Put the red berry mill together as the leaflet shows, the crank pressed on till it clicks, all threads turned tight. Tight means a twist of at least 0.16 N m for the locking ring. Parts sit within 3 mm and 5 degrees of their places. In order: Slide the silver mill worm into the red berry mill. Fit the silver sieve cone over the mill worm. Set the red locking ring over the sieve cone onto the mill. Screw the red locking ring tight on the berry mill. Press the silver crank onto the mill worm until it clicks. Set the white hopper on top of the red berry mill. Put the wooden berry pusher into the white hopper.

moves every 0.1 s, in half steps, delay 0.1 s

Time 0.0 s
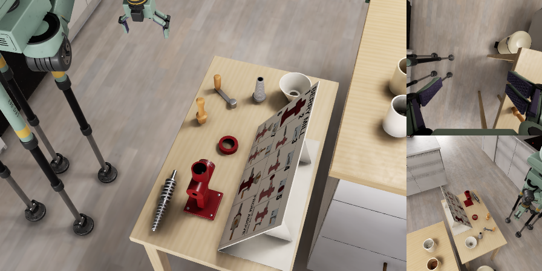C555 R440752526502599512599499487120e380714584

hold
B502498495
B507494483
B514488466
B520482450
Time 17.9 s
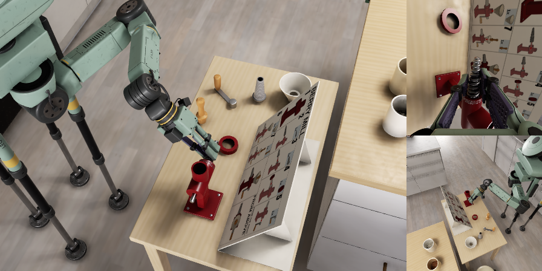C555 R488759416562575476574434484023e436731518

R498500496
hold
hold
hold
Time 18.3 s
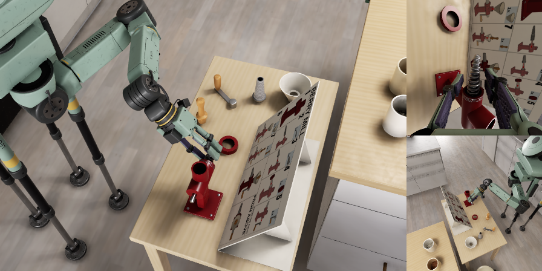C555 R488759415562575475574434484047e436731517

hold
R493490505
R478472510
R468456528504502500500
R473450551514506499500
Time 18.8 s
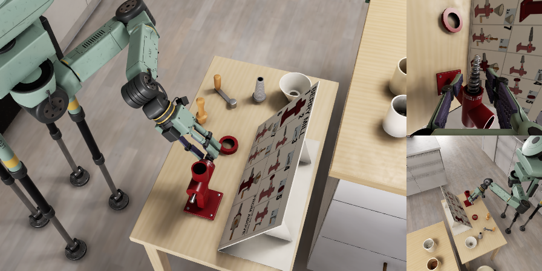C555 R486756416561575475574434484047e435730518

R487458571523510500500
R503474583531512499500
R516490581533514498503
R523500580536516498500
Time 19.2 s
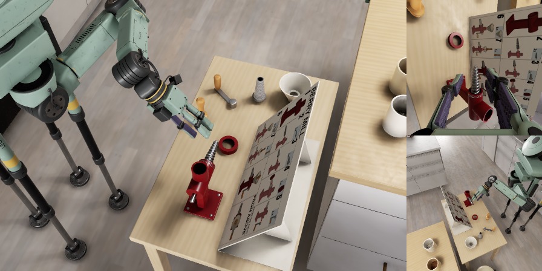C555 R482748428561577482572437471047e427725524

R526506575535516499506
R528512572535514499500
R531518566536514498500
R536524562537514496500
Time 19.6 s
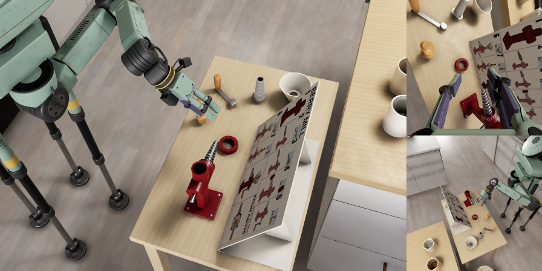C555 R487749444560580495567446449053e420724529

R538528559534514497506
R540530558534514497500
R543532557534514497505
R546534557534514497500
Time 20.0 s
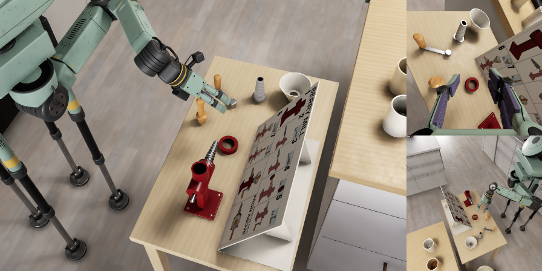C555 R495755457561579508560461430059e417722531

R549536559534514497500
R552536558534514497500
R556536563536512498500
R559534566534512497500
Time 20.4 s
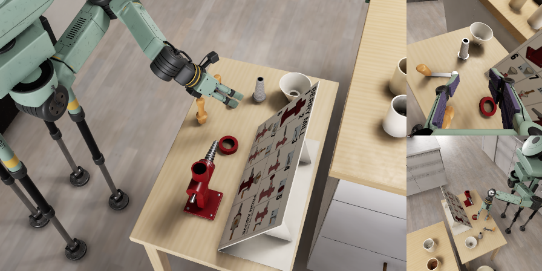C555 R505762469564574521552479417061e416722531

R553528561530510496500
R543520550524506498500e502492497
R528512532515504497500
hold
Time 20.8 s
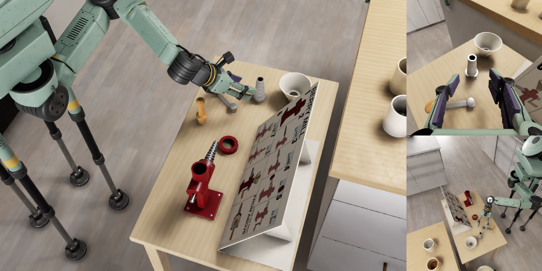C555 R515768481566568532546497411061e416721531

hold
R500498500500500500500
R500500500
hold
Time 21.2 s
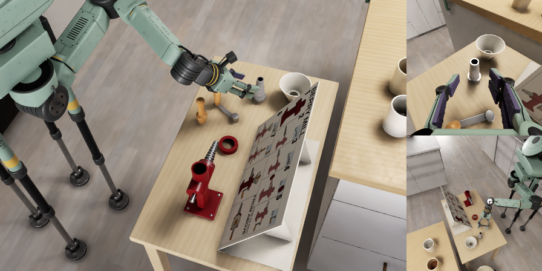C555 R517769483567566533545500411061e416721531

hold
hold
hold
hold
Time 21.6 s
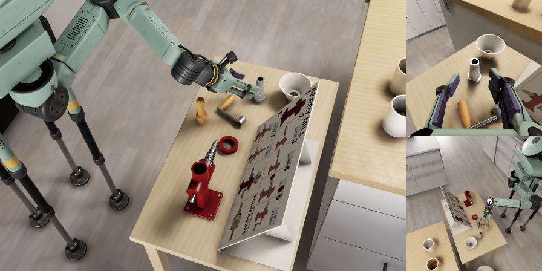C555 R517769483567566533545500411061e416721531

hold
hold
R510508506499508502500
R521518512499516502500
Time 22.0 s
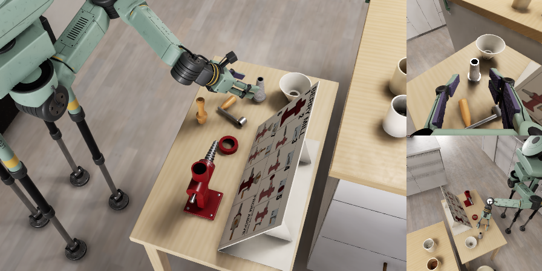C555 R517769483567566533545500411061e416721531

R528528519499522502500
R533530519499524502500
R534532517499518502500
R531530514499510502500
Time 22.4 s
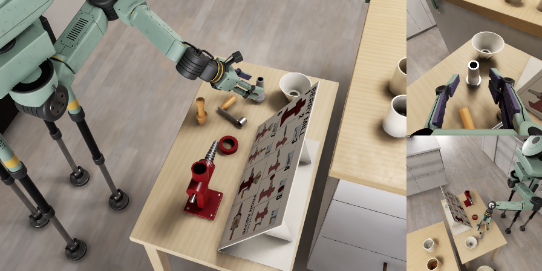C555 R522773486570568524532500405061e414726534

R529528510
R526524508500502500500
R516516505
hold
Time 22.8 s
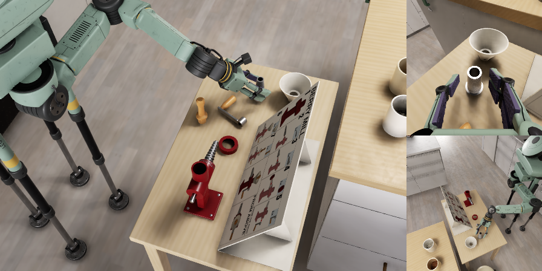C555 R528779489570568520528500404061e415730534

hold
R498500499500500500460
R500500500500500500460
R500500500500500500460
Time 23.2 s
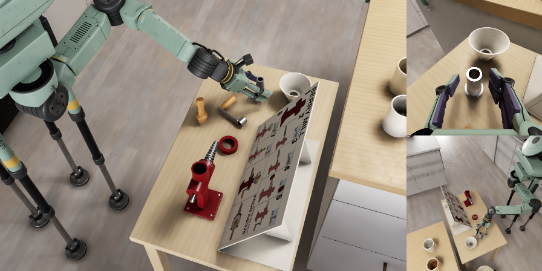C555 R529780489570568520527500404061e416731534

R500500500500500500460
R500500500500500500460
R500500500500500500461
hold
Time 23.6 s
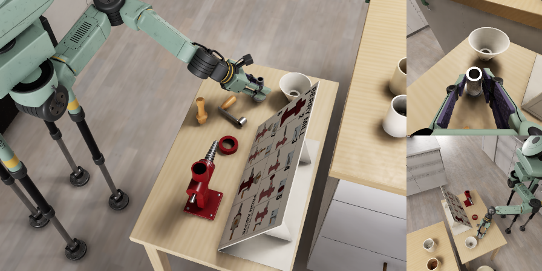C555 R529780489570568520527500404031e416731534

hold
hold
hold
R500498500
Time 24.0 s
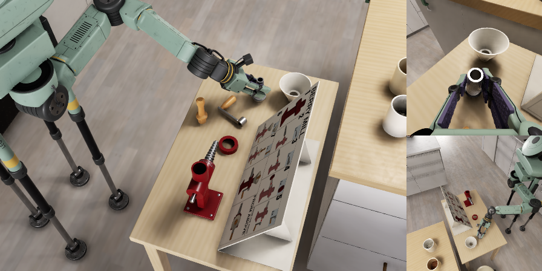C555 R529780489570568520527499404029e416731534

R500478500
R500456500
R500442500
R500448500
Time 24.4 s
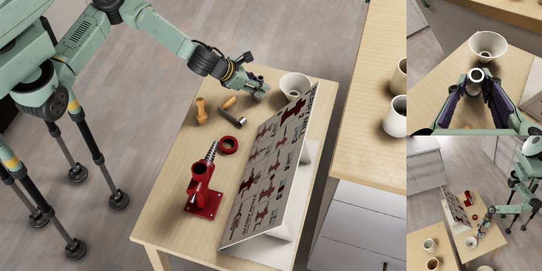C555 R529776489570568520527500404029e415728533

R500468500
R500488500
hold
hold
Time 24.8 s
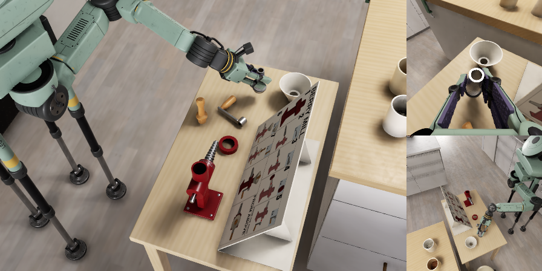C555 R529769489570568520527500404029e415725533

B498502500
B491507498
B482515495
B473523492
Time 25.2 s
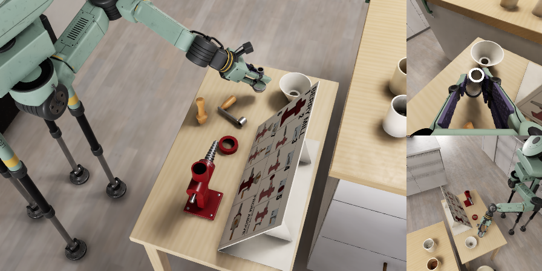C555 R528769490570568520527500404029e414725534

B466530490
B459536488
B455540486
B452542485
